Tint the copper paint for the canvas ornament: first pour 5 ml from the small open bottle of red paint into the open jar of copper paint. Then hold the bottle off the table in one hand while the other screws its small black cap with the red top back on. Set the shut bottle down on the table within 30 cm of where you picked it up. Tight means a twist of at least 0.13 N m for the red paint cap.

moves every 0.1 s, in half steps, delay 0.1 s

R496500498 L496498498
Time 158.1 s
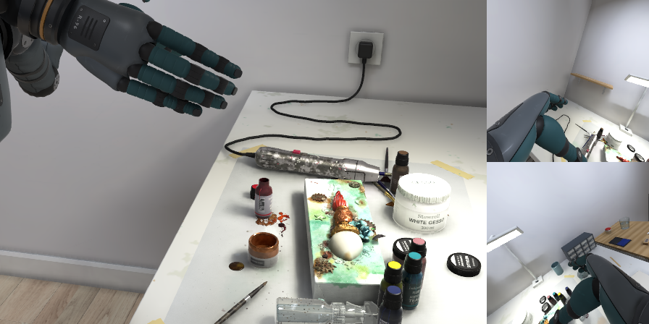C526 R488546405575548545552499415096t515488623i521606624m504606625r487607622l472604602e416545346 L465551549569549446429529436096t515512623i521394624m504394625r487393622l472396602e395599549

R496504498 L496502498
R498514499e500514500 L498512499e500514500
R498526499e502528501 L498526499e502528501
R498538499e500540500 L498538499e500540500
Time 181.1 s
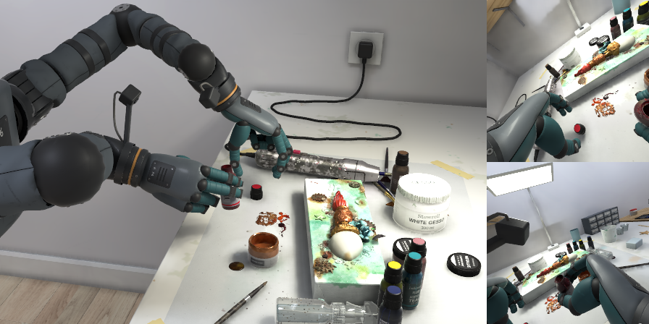C526 R495613462573550547562481424020t515526625i523560626m507562626r490543556l478541551e450574398 L507622492500600500400500494053t515487624i524419626m506419625r490460566l479461560e443570546

hold
hold
L496496498
hold
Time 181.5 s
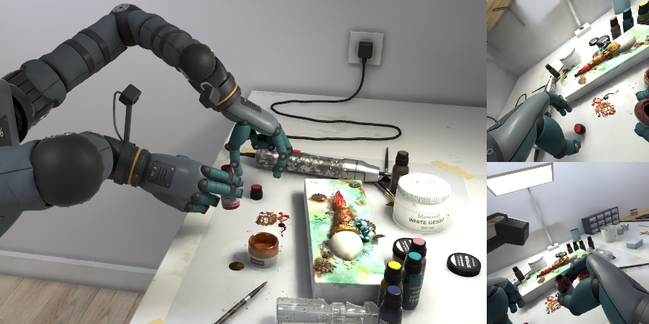C526 R495613462573550547562481424020t515526625i523560626m507562626r490543556l478541551e450574398 L507622492500600500400500494053t515487624i524419626m506419625r490460566l479461560e443570546

hold
hold
hold
hold
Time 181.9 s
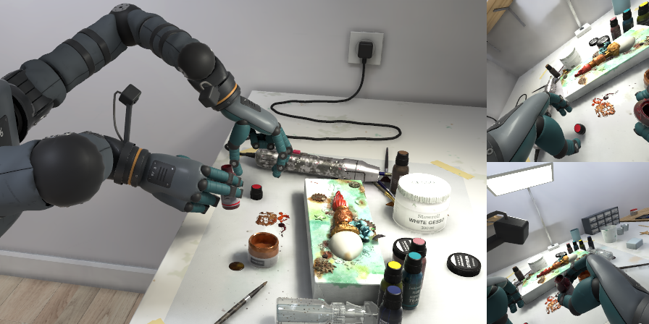C526 R495613462573550547562481424020t515526625i523560626m507562626r490543556l478541551e450574398 L507621492500600500400500493053t515487624i524419626m506419625r490460566l479461560e443570546

hold
hold
hold
hold
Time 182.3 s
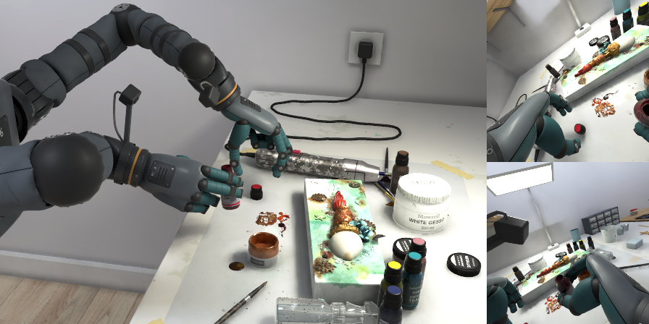C526 R495613462573550547562481424020t515526625i523560626m507562626r490543556l478541551e450574398 L507621492500600500400500494053t515487624i524419626m506419625r490460566l479461560e443570546

hold
hold
hold
hold
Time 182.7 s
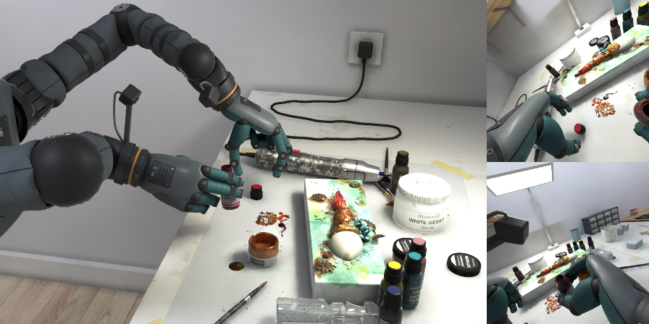C526 R495613462573550547562481424020t515526625i523560626m507562626r490543556l478541551e450574398 L507621492500600500400500494053t515487624i524419626m506419625r490460566l479461560e443570546

hold
hold
hold
L498508499t500495500i500504500m500504500
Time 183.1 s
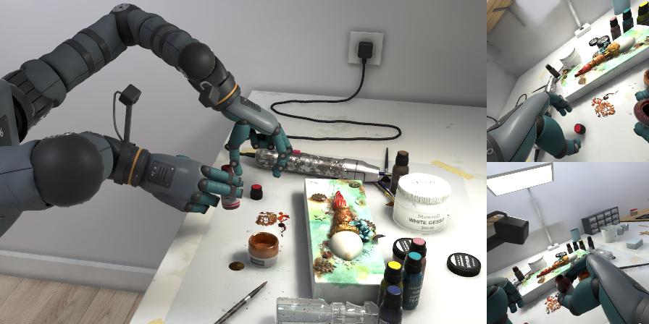C526 R495613462573550547562481424020t515526625i523560626m507562626r490543556l478541551e450574398 L507621492500600500400500494053t515487624i524419626m506419625r490460566l479461560e443570546

L497520501t500490500i500510500m500510500
L497532501t500488500i500512500m500512500e502496496
L497538501t500489500i500513500m500512500
L496534498t500490500m500511500
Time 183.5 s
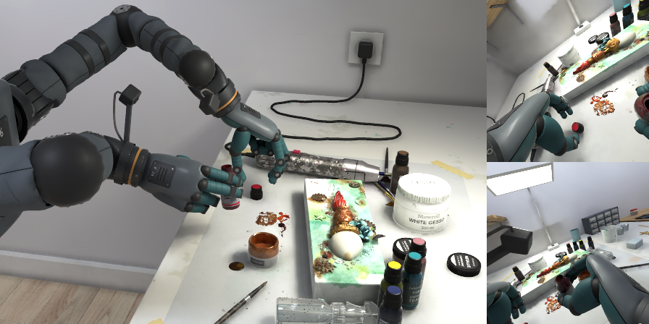C526 R495613462573550547562481424020t515526625i523560626m507562626r490543556l478541551e450574398 L507626492500600500400500493035t515478624i524428626m506428625r490460566l479461560e443570546

L496528498t500495500i500506500m500505500
L498518499502500501500t500496500i500504500m500504500e506494492
L498510499t500500499i500502500m500501500e505488491
L498504499t501495498i499503499m500503499r500500499l500500499e503494495
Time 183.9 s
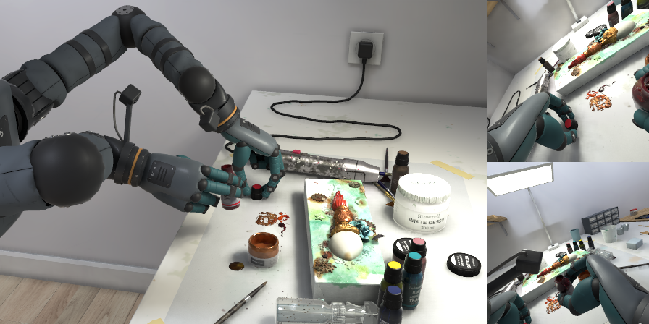C526 R495613462573550547562481424020t515526625i523560626m507562626r490543556l478541551e450574398 L507632492500600500400500494018t515471625i524437626m506437625r490460566l479461560e444570545

Lt501490497i499505498m500504498r500500497l500500497
Lt501489497m500504498
Li499505498m500504498r500500497l501500497
Lr500500497l501499497
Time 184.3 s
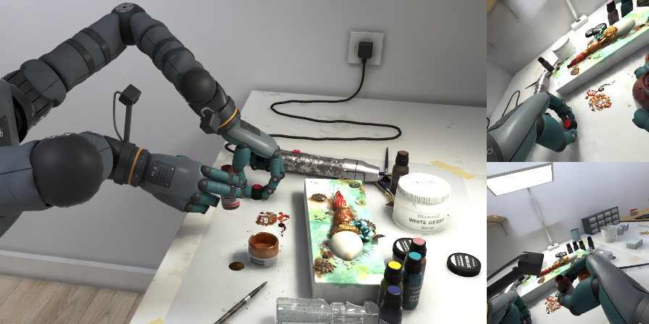C526 R495613462573550547562481424020t515526625i523560626m507562626r490543556l478541551e450574398 L507632492500600500400500493016t515470624i524438625m506439625r490460564l479461558e444570545

Lr500500497
Lr500500497l500500498
Lr500500497l500500498
hold
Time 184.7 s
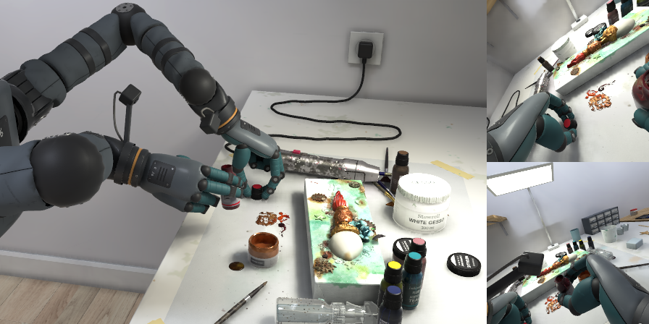C526 R495613462573550547562481424020t515526625i523560626m507562626r490543556l478541551e450574398 L507633492500600500400500494016t515469624i524438625m506439624r491460560l479460554e444570545

Lr499499498l500499498
hold
R498500499498500499500 L496490498
R501500498 L496474498r500499499l500499499
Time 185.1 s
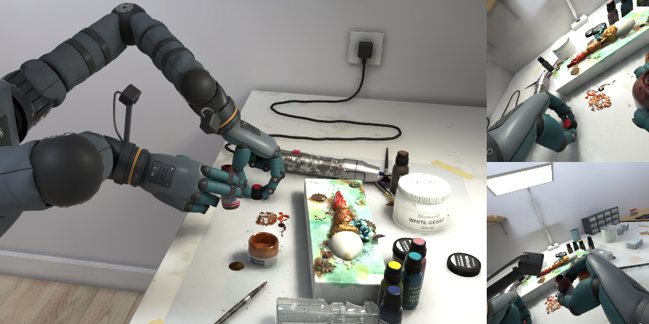C526 R495613462573550547562481424020t515526625i523560626m507562626r490543556l478541551e450574398 L507633492500600500400500494016t515469624i524438625m506439624r490460558l479459552e444570545

R504498497497500496500 L497450496497498496500
R505498498494500494500 L497432494496498495500
R507500499494500494500 L492424489496498495500r500499499
R507500499494500494500 L492422485494496494500
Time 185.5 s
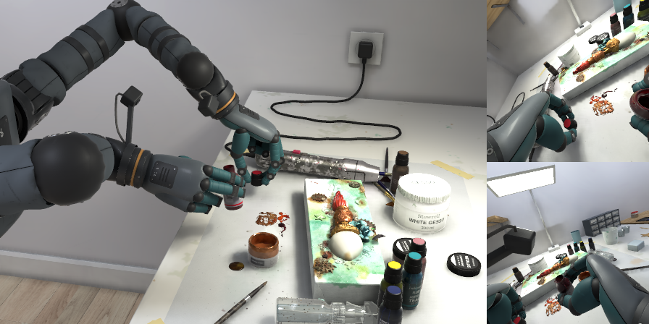C526 R496613462574549546561478424020t515526625i523560626m507562626r490543556l478541551e450574399 L507623492501600498400501493016t515469624i524438625m506439624r490459557l478458551e442567546

R508500498495500493500 L488424476492496494500
R508500498495500493500e504512502 L485428469490496493500
R507500499494500494500 L480436460489494492500
R507500499494500494500e504518500 L477444449487494491500
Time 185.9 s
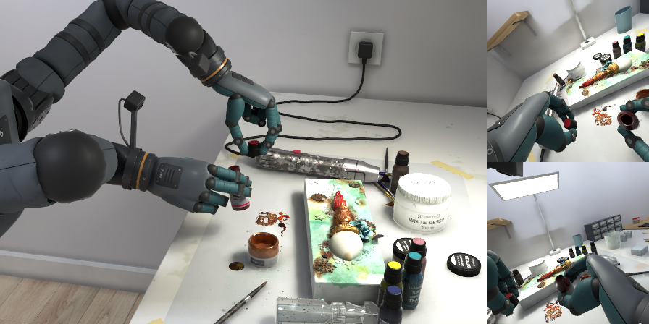C526 R498614462576548543560471425020t515526625i523560626m507562626r490543556l478541551e451575400 L505607487506600493401506489016t515469624i524438625m506439624r490458556l478458551e439561544

R507500499494500494500e504520500 L471460439486494488500
R506500497496500495500e504518497 L471476435484494487500e509482480
R503498499497500496500e504516497 L473494440482494486500e512490482
R501498498e502514496 L479510450483492489500
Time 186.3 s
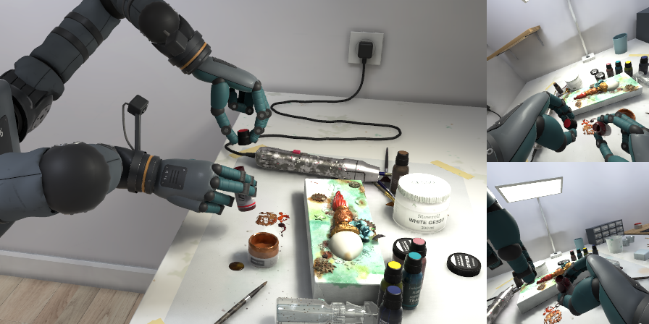C526 R500614461578547541559466427020t515526625i523560626m507562626r490543556l478541551e452578399 L500597474516597482402513484016t515469624i524438625m506439624r490458556l478458551e439556540

R500500500498500499500e501506498 L488516467489496492500
Re501504498 L496516482
L498510495
hold
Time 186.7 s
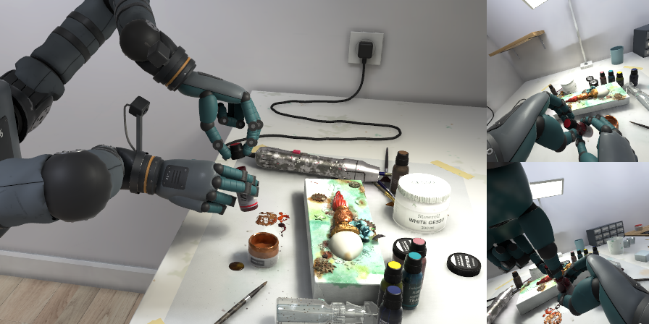C526 R501614462579547541559465427020t515526625i523560626m507562626r490543556l478541551e452580399 L498600466523594475404517479016t515469624i524438625m506439624r490458556l478458551e441555537

hold
hold
L499502497
L500506496499500502500
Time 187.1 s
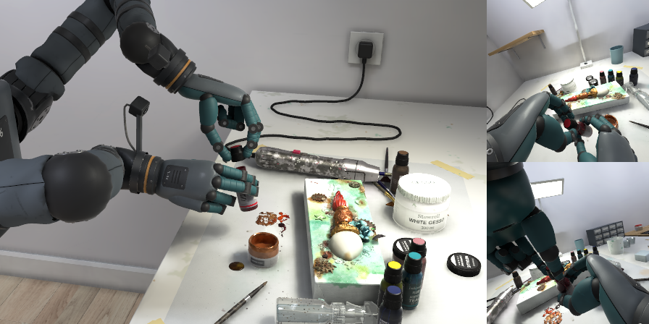C526 R501614462579547541559465427020t515526625i523560626m507562626r490543556l478541551e452580399 L498601466522594475404517479016t515469624i524438625m506439624r490458556l478458551e442555537

L500510496
L501514494
L501514494
L500514496499500502500
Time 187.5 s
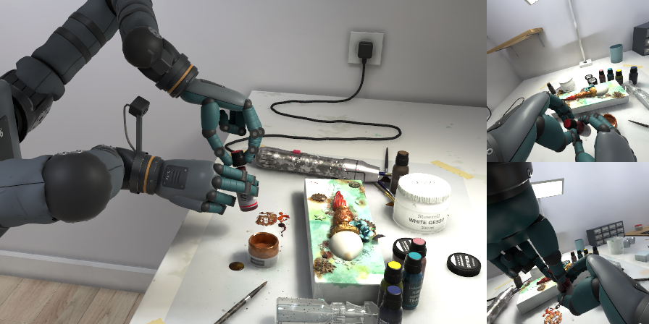C526 R501614462579547541559465427020t515526625i523560626m507562626r490543556l478541551e452580399 L498603465521594474404516479016t515469624i524438625m506439624r490458556l478458551e443555537

L500510496
L499508497
hold
hold
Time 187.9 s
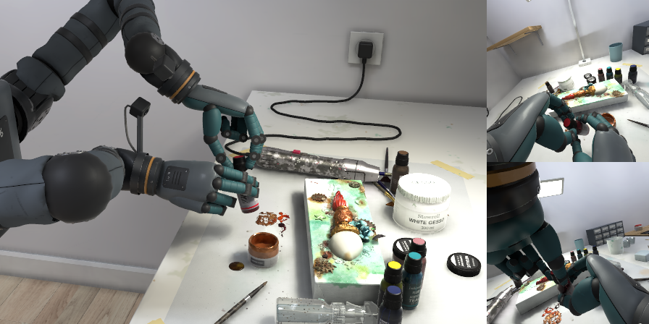C526 R501614461579547540559465427020t514526625i523560626m507562626r490543556l478541551e452580399 L499605465521594474403515479015t515469624i524438625m506439624r490458556l478458551e444555536

hold
Lt500488497i499507498m500505499r500499500
Lt501483495i499509497m499507498
L499502497501502498500i499510497m499508497
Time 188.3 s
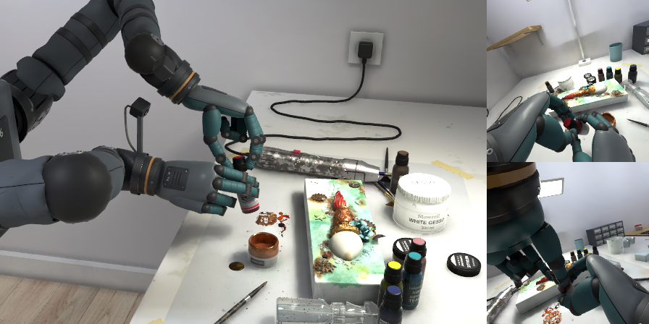C526 R501614461579547540559464427020t514526625i523560625m507562626r490543556l478541551e452580399 L499605465521594474403515479015t515469624i524438625m506439624r490458556l478458551e444556536

L499502497503516495500t502483495i498510497
L498504499507536490500
L497504501513558484500
L498504499518572480500
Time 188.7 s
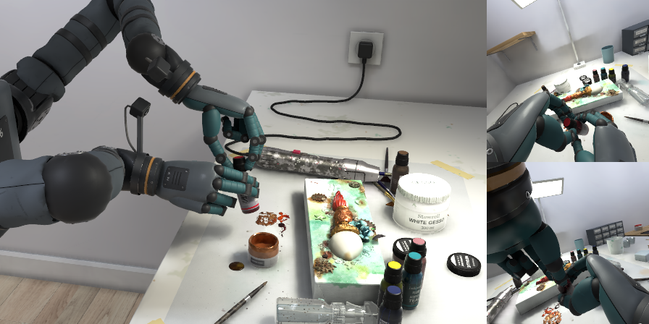C526 R501614461579547540559465427020t514526625i523560625m507562626r490543556l478541551e452580399 L499605465521594473402519492014t515468624i524439625m505440624r490457556l478458551e442558539

L498504499518574478500
L498502499516570479500
L498500499514564482500
L498500499513558484500t500482494
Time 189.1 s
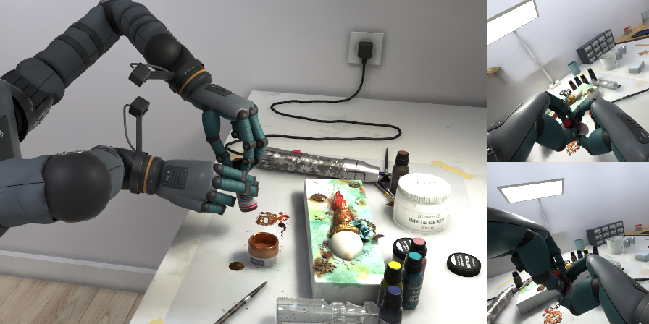C526 R501614462579547541559465427020t515526625i523560625m507562626r490543556l478541551e452580399 L499606465521594475416531546014t516469624i524439625m505440624r490457556l478458551e437566548

L498500499511556483500
L500500500511556483500
L500500500513556484500
L498500499514558482500
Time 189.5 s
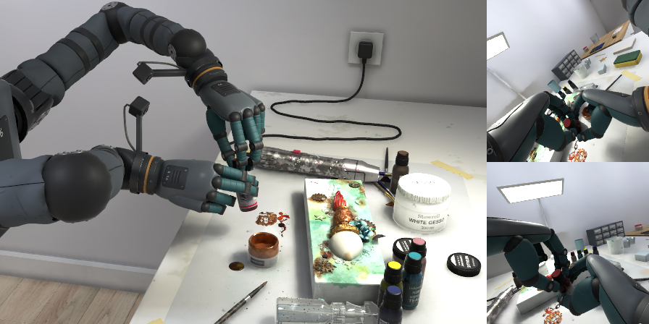C526 R501614462579547541559465427020t516526625i523560625m507562626r490543556l478541551e452580399 L499606465521594474448533578014t516469624i524439625m505440624r490457556l478458551e438571550

L496500498515566481500
L496502498518576480500
L497500496519582476500e549494456
R497498496 L499500497518582475500
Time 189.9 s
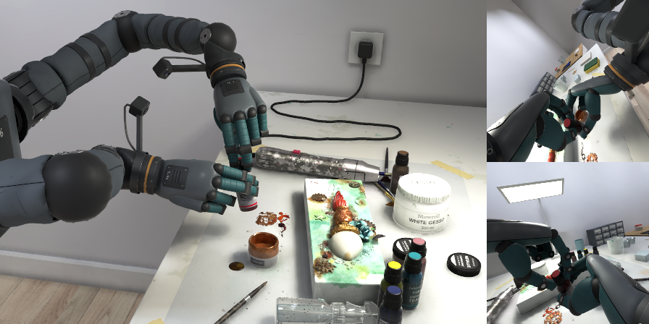C526 R501614462579547541559465427020t516525625i523560625m507562626r490543556l478541551e452580399 L499606465520594474496527596014t516468624i524439625m505440624r490457556l478458551e445574546

L498500499515570481500t499484495m501506498e541482449
L498500499512554486500
L496500498507532490500t499483494
L496500498503512495500t500485495i499509497
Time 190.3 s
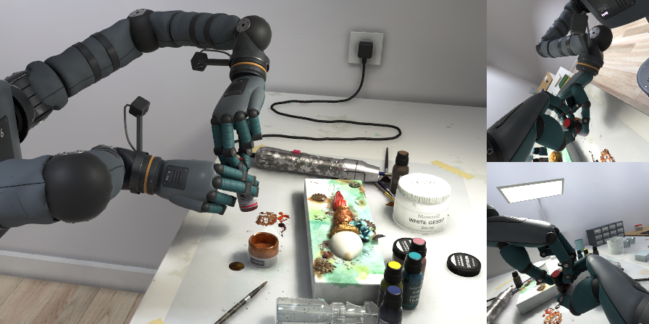C526 R501614462579546541559465427020t516525625i523560625m507562626r490543556l478541551e452580399 L499606465520594474548514587014t514468624i524439625m506439625r490457556l478458551e453570536

Lt500489497i499507498m500505498
hold
L498500499t501489497
hold
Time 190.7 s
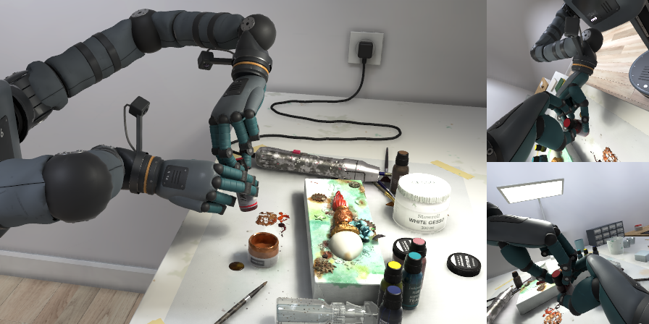C526 R501614462579547541559464427020t516525625i523560625m507562626r490543556l478541551e452580399 L499606465521594473553512584015t514469624i524439625m507439625r490457556l478458551e454570535

hold
Lt500494498i499504499m500503499
Lt500499500i500501500m500501500
Lt500501500i500499500m500499500
